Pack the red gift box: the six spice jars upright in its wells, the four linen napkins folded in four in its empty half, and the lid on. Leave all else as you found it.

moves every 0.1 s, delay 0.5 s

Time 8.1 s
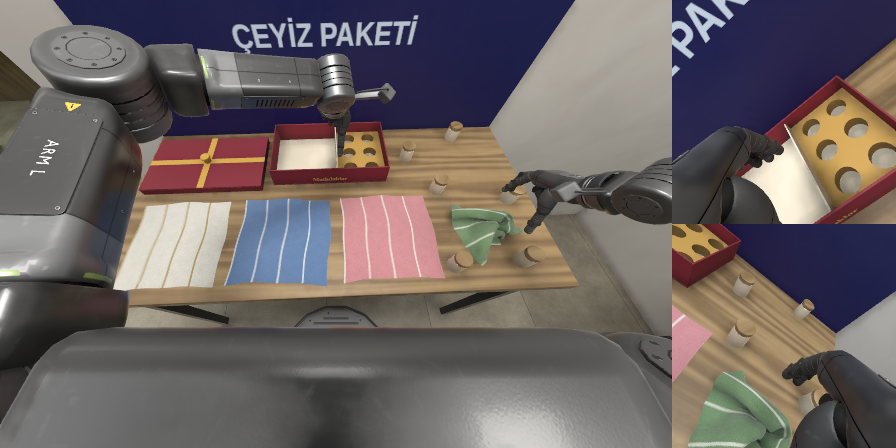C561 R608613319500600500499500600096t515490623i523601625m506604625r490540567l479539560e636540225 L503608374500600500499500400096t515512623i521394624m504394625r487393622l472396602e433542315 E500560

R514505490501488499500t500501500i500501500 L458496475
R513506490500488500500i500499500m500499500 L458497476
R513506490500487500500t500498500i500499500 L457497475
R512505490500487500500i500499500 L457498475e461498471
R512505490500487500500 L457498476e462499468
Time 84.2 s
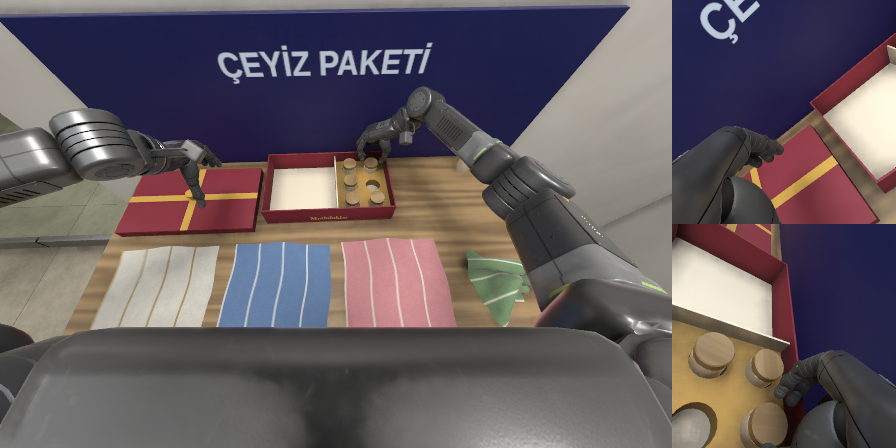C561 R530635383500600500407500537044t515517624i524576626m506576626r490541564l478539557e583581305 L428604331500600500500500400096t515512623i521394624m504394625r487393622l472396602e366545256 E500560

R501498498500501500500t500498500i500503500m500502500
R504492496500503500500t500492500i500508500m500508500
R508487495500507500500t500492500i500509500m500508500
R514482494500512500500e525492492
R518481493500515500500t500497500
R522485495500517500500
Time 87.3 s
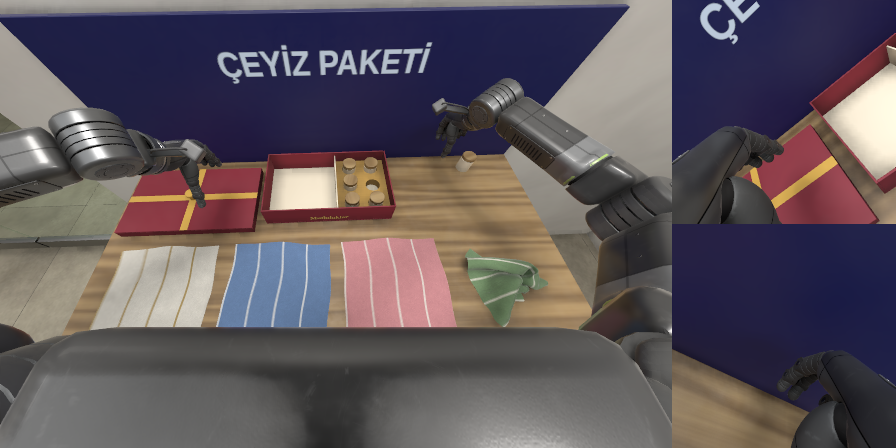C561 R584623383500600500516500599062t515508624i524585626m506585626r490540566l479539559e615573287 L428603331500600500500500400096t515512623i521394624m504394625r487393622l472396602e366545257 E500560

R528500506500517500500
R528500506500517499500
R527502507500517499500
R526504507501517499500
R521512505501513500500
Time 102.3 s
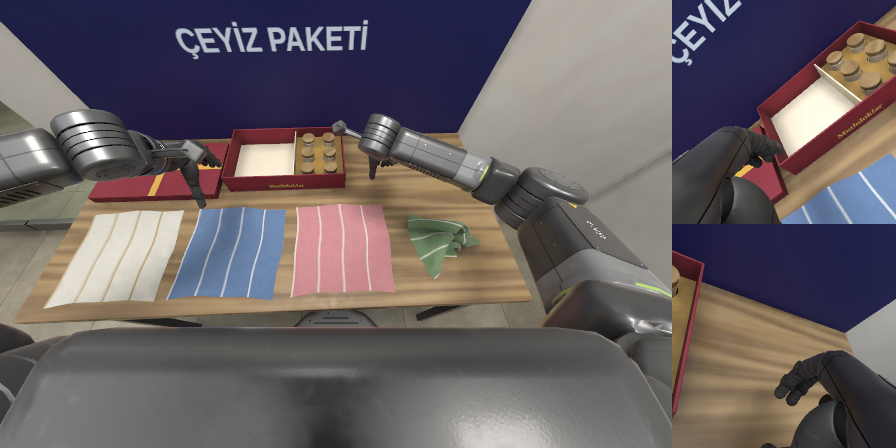C561 R532630365500600499547501588045t515517624i523576626m506577625r490540566l479539560e590583301 L428604331500600500500500400096t515512623i521394624m504394625r487393622l472396602e367545256 E500560

hold
hold
Li501500500r500505501
Lm501500500r500528499l501515506
Li502500500m502500500r501560477l505546502
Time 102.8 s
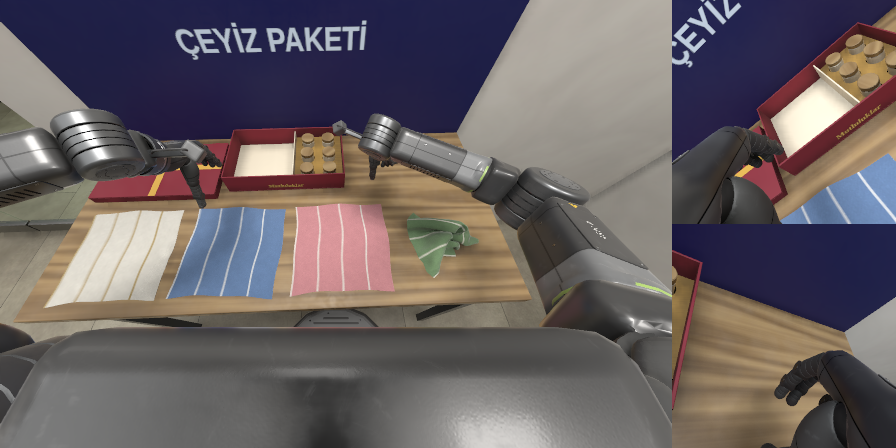C561 R532630365500600500547501588045t515517624i523576626m506577625r490540566l479539560e589583302 L428604331500600500500500400096t515512623i521394624m504394625r487393622l472396602e366545257 E500560

Lr502558452l507563477
Lr505532448l506546454
Lr502507469l503517460
Ll501501481
Lr500500498l500499494
R501499497500499500500t500498500i500503500m500503501 L503500499t500496501i501507501m500504500r500500498l501500496
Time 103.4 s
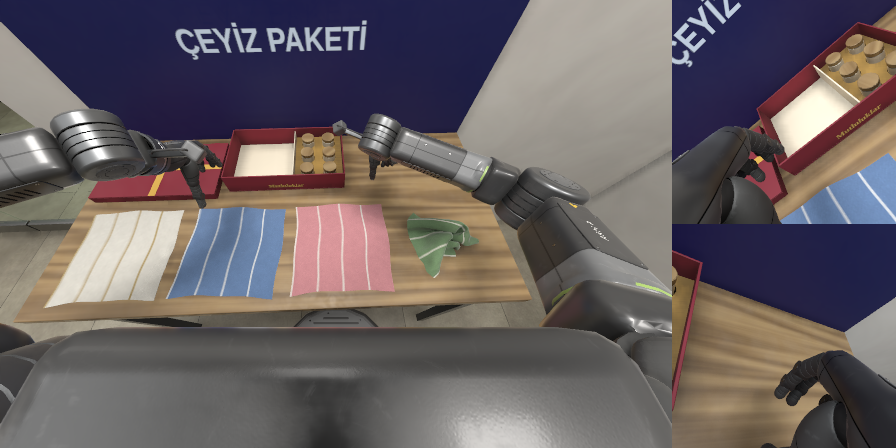C561 R532630365500600500547500588045t515517624i523576626m506577625r490540566l479539560e589583302 L428604331500600500500500400096t515512623i522395624m505394625r485427618l473416609e367545257 E500560

R501500493500498500500 L508503497t500490501i501513501m500510500
R502500487500496500500t500498500m500502500 L514508494t500489501i500514501m500512500
R503500482500493500500 L520512492t500488500i500512500m500512500
R503500478500491500500 L524515491500501500500t500488500i500511500m500512500
R502501476500491500500 L526516491t500487500i500510500m500512500
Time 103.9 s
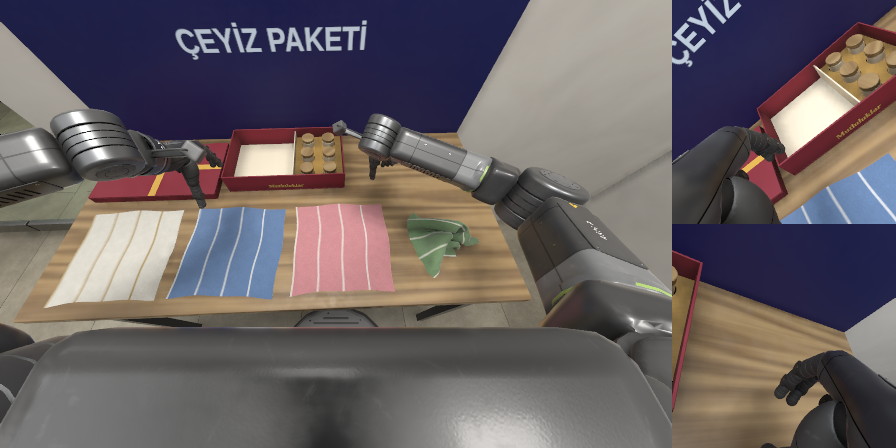C561 R532630365500600500547500588045t515517624i523576626m506577625r490540566l479539560e589583302 L428604331500600500500500400096t515512623i523394624m506394625r490460568l478462563e367545257 E500560

R502501475500491500500 L526517491t500494500i500504500m500510500
R502501475500491500500 L526517490t500495500i500503500m500505500
R502500476500491500500 L526517490t500499500i500501500m501500500
R502501476500491500500e516498490 L526517491500501500500t500491499i500505499m500503499r500500499l500499499e516502529
R501502475500491501500e515497490 L526517491t500497500i500501500m500502500r499500500l500499500
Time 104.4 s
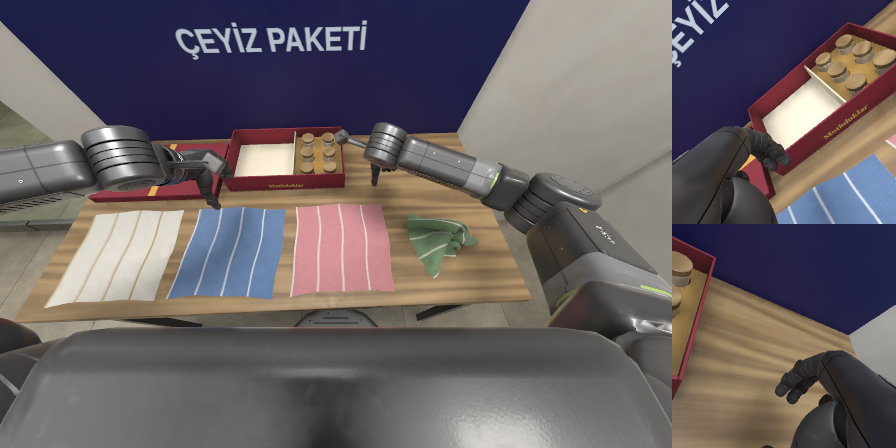C561 R532630358500600500539500592049t515515624i523579626m506579625r490540566l479539560e594584299 L435609329500600500499500400069t515496624i524414626m506410625r490460566l479461560e369545263 E500560

R501503475500491501500 L526517491t500493500i500504500m500505500l500500499
R501504473500491500500 L526517490t500502500i500499500m500500501r500500501l500500501
R501505472500491500500 L526517490t500502500m500499500
R501507471500491500500 L525517490
R501508471500491500500 L525517491500501500500i500499500
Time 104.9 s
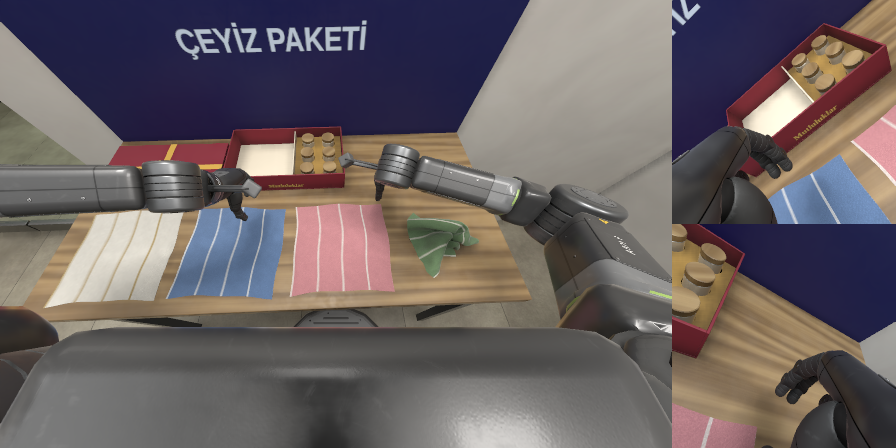C561 R533631346500600500524500597049t515515624i523579626m506579625r490540566l479539560e601585294 L448618324500600500498500400052t515487624i524421625m506419625r490460566l479461559e375546276 E500560

R500508471500491500500 L525517491e526515524
R500507471499491500500 L526517491e528515524
R500508473499491500500 L525518490e528516522
R500511476500491500500 L523519491e527520518
R500512481500493500500 L519519493
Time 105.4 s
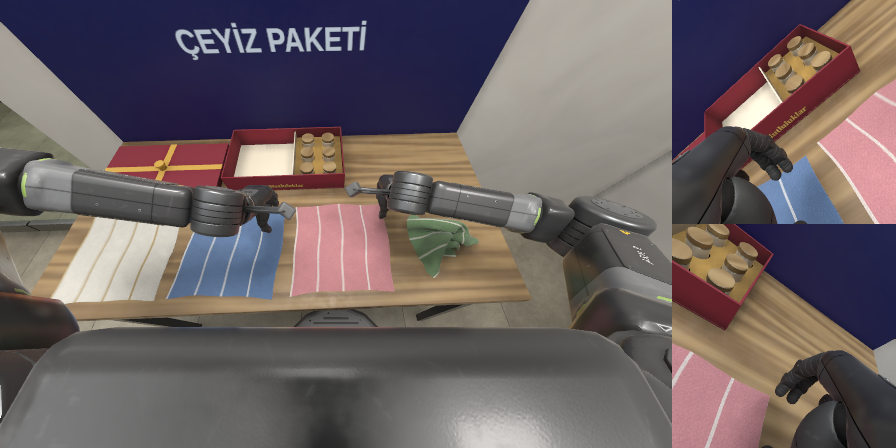C561 R533634333500600500509500600049t515515624i523579626m506579625r490540566l479539560e608585288 L460627320500600500498500400049t515485624i524421625m506421625r490460566l478461560e385552290 E500560

R500513487 L513517495500501500500
R500512493 L507516497
R500514497e500503497 L503515498
R500514499e499502498 L501515499
R499513500e499503499 L500514500
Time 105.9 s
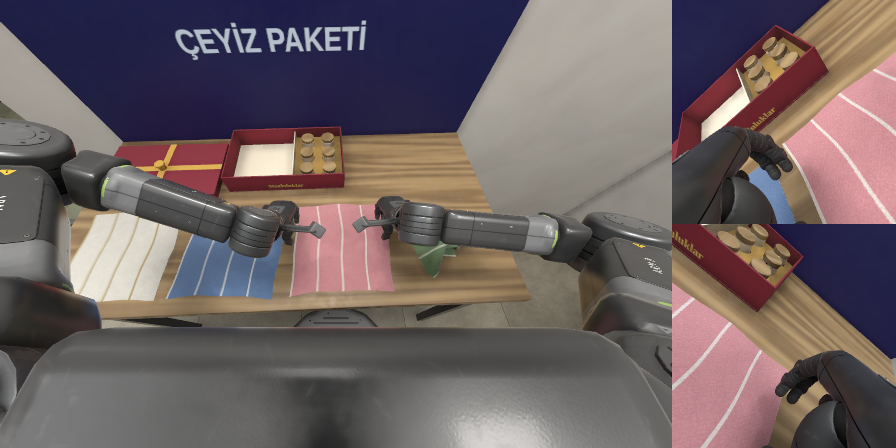C561 R533638320500600500493500600049t515515624i523579626m506579625r490540566l479539560e613587281 L473636315500600500497500400049t515485624i524421625m506421625r490460566l478461560e398560301 E500560

R500513499 L499514500
R500510499 L499511499
R500506499 L500507499
hold
hold
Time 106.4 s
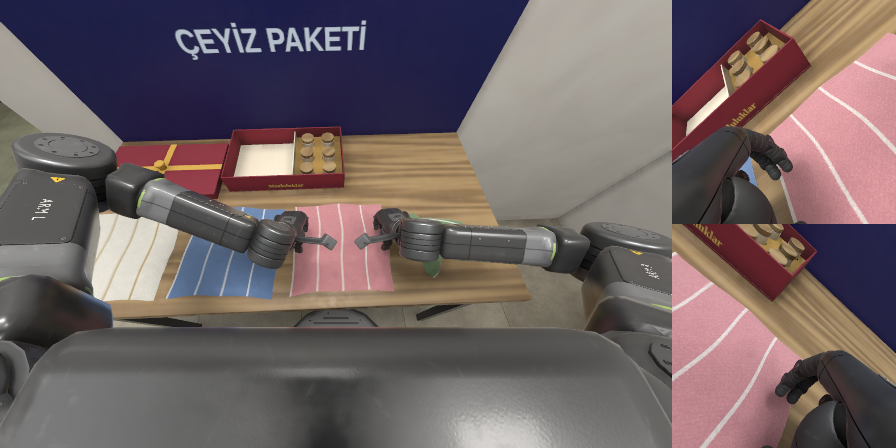C561 R533646316500600500490500599049t515515624i523579626m506579625r490540566l479539560e613589279 L477646314500600500496500400049t515485624i524421625m506421625r490460566l479461560e404568303 E500560

hold
hold
R499499500
L500499499
R499499500
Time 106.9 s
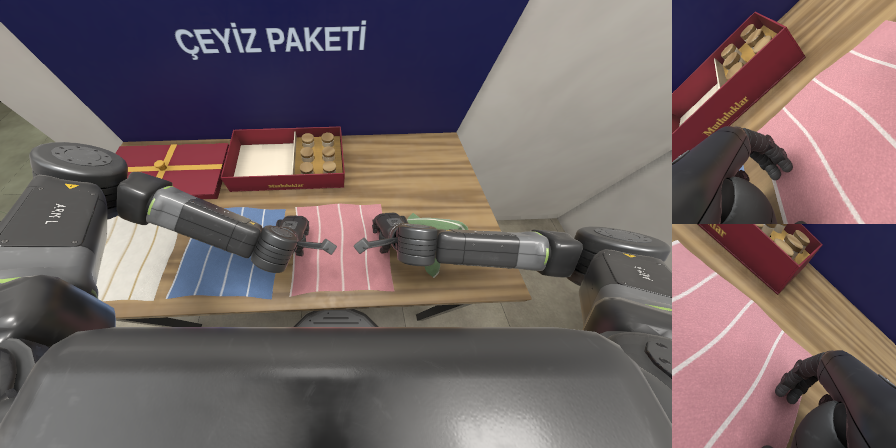C561 R533650316500600500490500599049t515515624i523579626m506579625r490540566l479539560e613591278 L477650314500600500496500400049t515485624i524421625m506421625r490460566l479461560e404570303 E500560

R499499500 L501499499
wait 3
R500500500 L499500499
R500501500 L499501500
R500502499 L499502500
R500503499 L499503500
R499503499 L499504500
R499503500 L498504500
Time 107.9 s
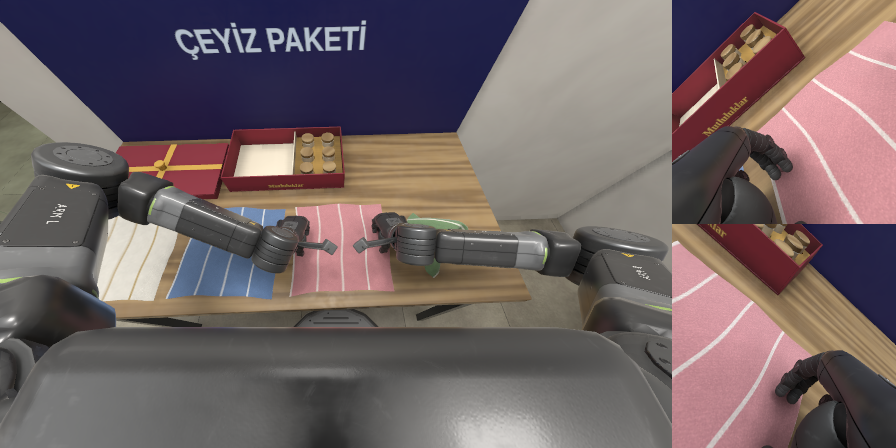C561 R532650316500600500490500599049t515515624i523579626m506579625r490540566l479539560e613591278 L477650314500600500496500400049t515485624i524421625m506421625r490460566l479461560e404571303 E500560

R499503500 L498504500e502500501
R500504499 L499504500
R500503499 L500503500
R500502499 L500502500
hold
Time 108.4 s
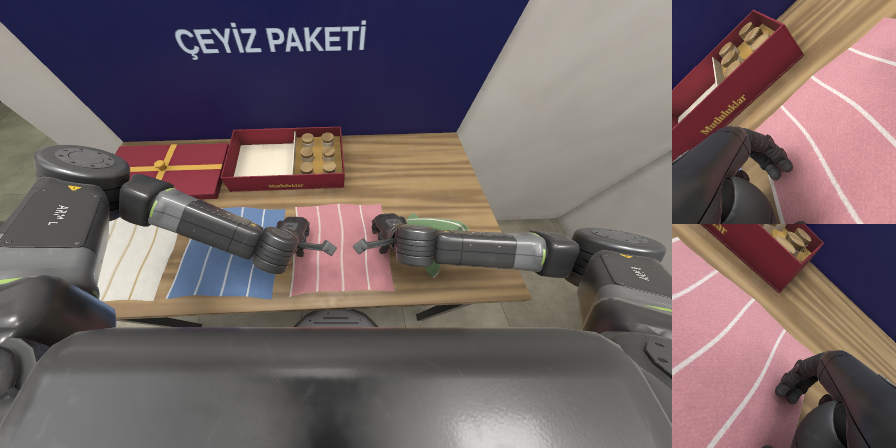C561 R532651316500600500490500599049t515515624i523579626m506579625r490540566l479539560e613591278 L477651314500600500496500400049t515485624i524421625m506421625r490460566l479461560e404571303 E500560

hold
Rt500504500i500497500m500497500 Lt500497500i500503500m500502500
Rt500506500i500495500m500495500 Lt500495500i500505500m500504500
Ri500494500 Lm500504500
Rt500505500i500494500m500495500 Lt500496500i500505500m500504500
Rt500504500i500494500m500495500 Lt500496500i500505500m500504500
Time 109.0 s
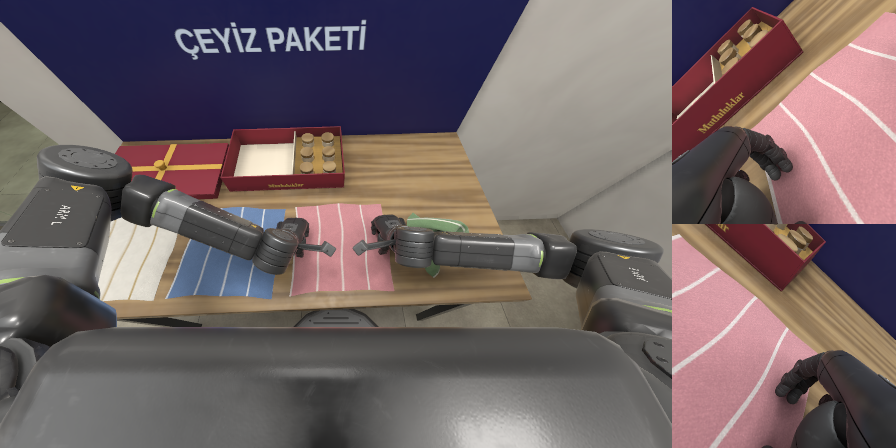C561 R532653316500600500490500599049t515515624i523579626m506579625r490540566l479539560e613592278 L476653314500600500496500400049t515485624i524421625m506421625r490460566l479461560e404572303 E500560

Rt500504500i500493500m500495500 Lm500504500
Rt500505500i500493500m500495500 Lt500496500i500505500m500504500
Rt500505500i500493500m500495500 Lt500496500i500505500m500504500
R501501500t500505500i500493499m500495500 Lt500496500m500504500
Rt500505500i500493499m500495500 Lt500496500i500505500m500504500
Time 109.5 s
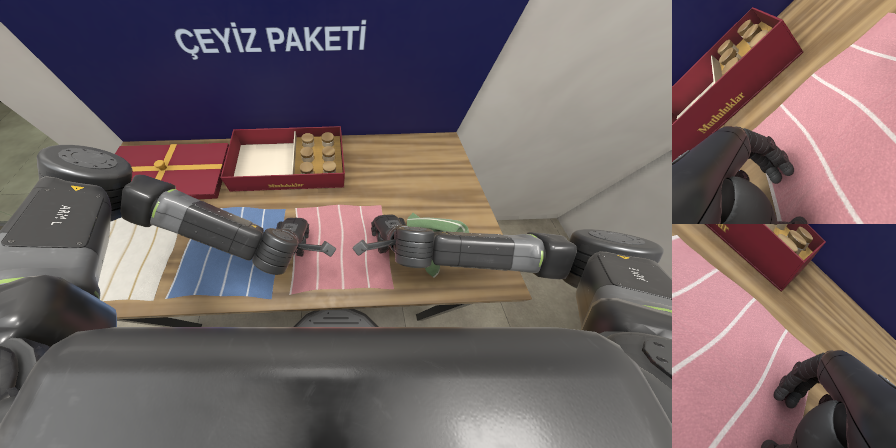C561 R532653316500600500490500599036t515521625i523572626m506572625r490540566l479539560e613592278 L476653314500600500496500400038t515480624i524427625m506426625r490460566l479461560e404572303 E500560

Rt500506500i500493500m500495500 Lt500496500i500505500m500504500
Rt500506500m500495500 Lt500496500i500505500m500504500
Rt500506500i500495500m500495500 Lt500495500i500505500m500504500
R500501500t500506500i500493500m500495500 Lt500495500i500505500m500504500
Rt500507500m500495500 Lt500495500i500505500m500504500
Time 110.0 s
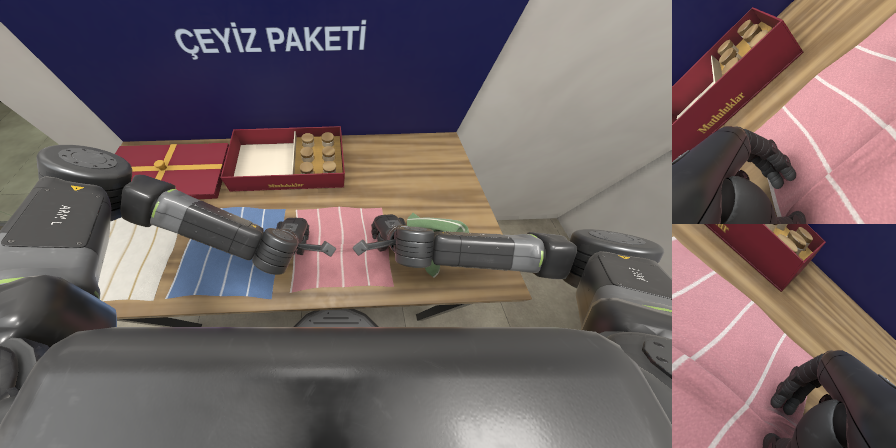C561 R532653316500600500490500599023t515526625i524563626m506565625r490540566l479539560e613592278 L476653314500600500496500400028t515476624i524433625m506432625r490460566l479461560e404572303 E500560

Rt500507499i500493499m500495500 Lt500495500i500506500m500504500
Rt500507499i500493498m500495500 Lt500495500i500506500m500504500
Rt500507499m500494499 Lt500495500i500506500m500504501
Rt500503499m500494499 Lt500495500i499506500m500504501
Ri499500500m500493499 L499501499t500494500i499506499m500505500
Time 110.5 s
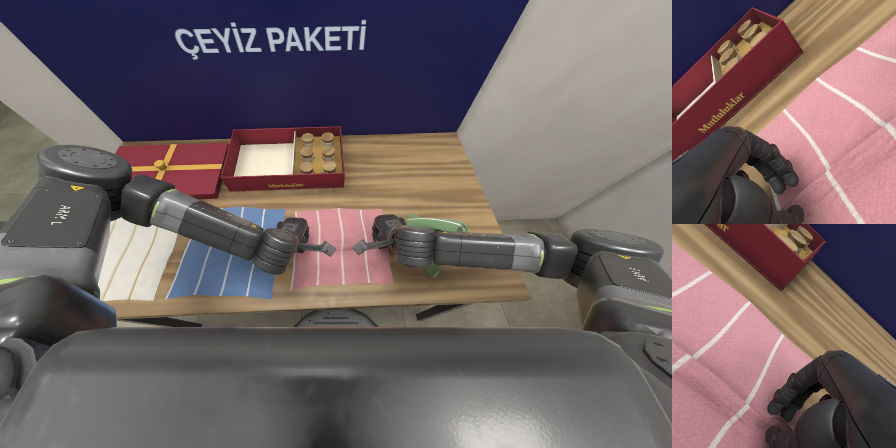C561 R532653316500600500490500599007t515534625i524554626m506557625r490540566l479539560e613592278 L476653314500600500496500400016t515470625i524440626m506438625r490460566l479461560e404572303 E500560

Rt501510497i498498499m499496498 Lt499494499i499507498m500506499
Rt502521493i497493497m499493495r500500498l500500498 Lt499494499m500506499
Rt504531488i496488495m498489493r500500497 Lt499497499i499502499m500506499
Rt504532486i495486494m498487492l501500497 Lm500506499
Rr500500497 Lt500489497i498504499m500503498r500500499l500500499
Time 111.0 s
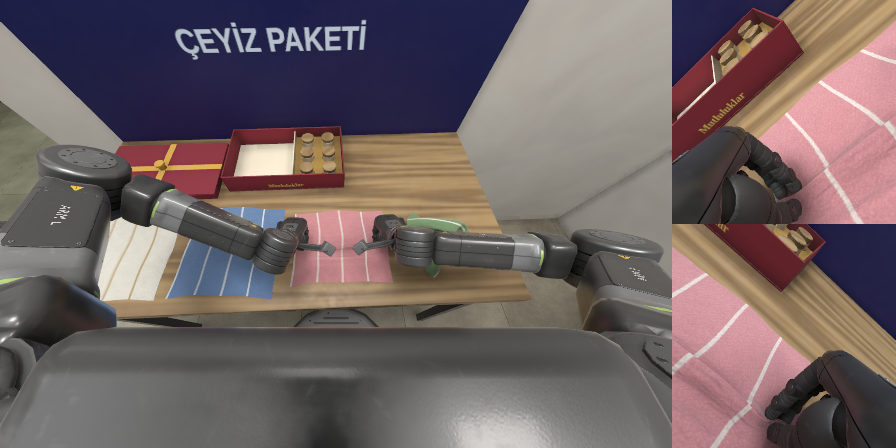C561 R532653316500600500490500599000t514536625i525549625m507552626r490540566l479539560e613592278 L476653315500600500496500400003t516464625i524447626m506444626r490460566l479461560e404572303 E500560

Ri497484493r500500497l501500497 Lt501478492i497510496m499507495r500500497l500500497
Rt504531486r500500497 Lt503469487i496515494m499511493l501500497
Rr500500497l500500498 Lt503468485i496516493m499513492r500500497
Rm496487493r500500497l500500498 Li494515493r500500497l501499498
Rt502532486l500500498 Lt503468485i495516493m498514492r500500497l501500498
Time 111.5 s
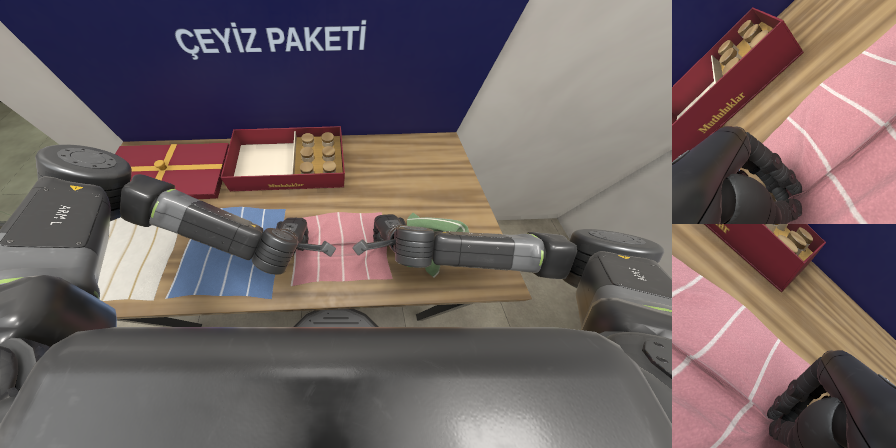C561 R532652316499600500490500599000t514540625i519552626m507550625r490540563l479539557e613592278 L476653314500600500496500400000t515464625i524449626m506450626r490460566l478461560e404572303 E500560

Ri493487494r499501498l500501498 Lr500500497l500500498
Ri493486494m496486493 Lt503469486r500500497l500500498
Rm496485492l500501499 Ll500500498
Rt503532485i494485493r500501499l500501499 Lr500499497l500499498
Ri497483492 Ll500499498
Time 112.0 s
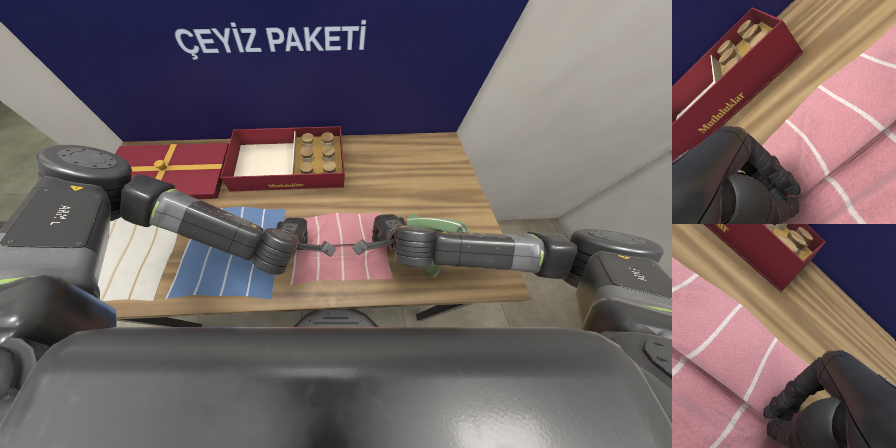C561 R532653316500600500490500599000t516539625i526549625m509551625r491540559l479539553e612592278 L476653314500600500496500400000t514461625i525450626m503450625r490460562l479460556e404572303 E500560

Rr500501499l500501499
Rr500501499 Lr499499499l500499499
Rr500502499 Ll500499499
Lr500499499
Lr500498499
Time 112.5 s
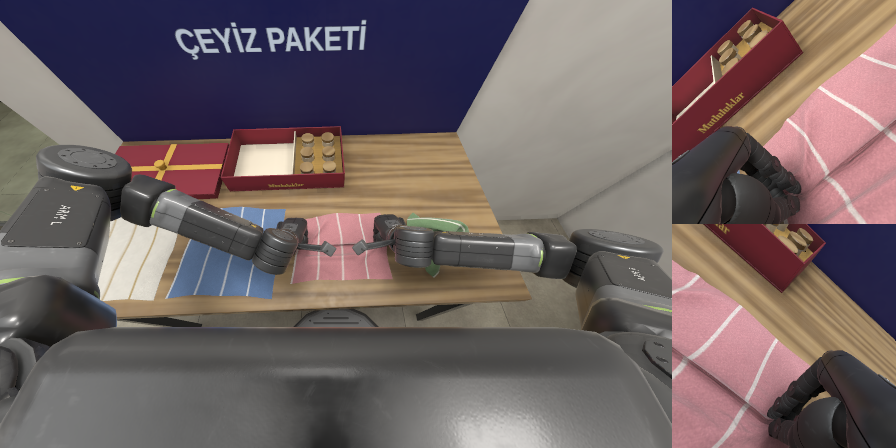C561 R532652316499600500490500599000t515540625i523550626m507551625r490542557l478541551e612592278 L476653314501600500496500400000t515460625i523448626m504450625r490459557l478459552e404572303 E500560

R502500500 L499500500
R502498501 L498497500
R502494501 L498493501
R501489501 L498489502
R501486501 L498486502
R501485502 L497485501
R502482502 L497483501
R502478503e503488505 L498479503e497484501
R502475504e503486507 L498476504e497481502
